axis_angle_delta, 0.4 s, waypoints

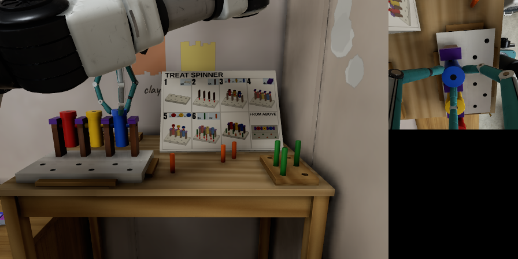R 416 -157 162, -2 0 -100, -87 50 2, 37, tips 0 -25 198, 22 13 199, -22 13 199. Camera -298 -439 287, 97 9 -24, 9 -100 -1

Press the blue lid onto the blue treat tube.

position: 0.2 0.0 -1.3; gripper: 2.3; thumb: 0.0 1.7 -0.4; index: -2.9 -1.4 -1.1; middle: 2.9 -1.4 -1.1
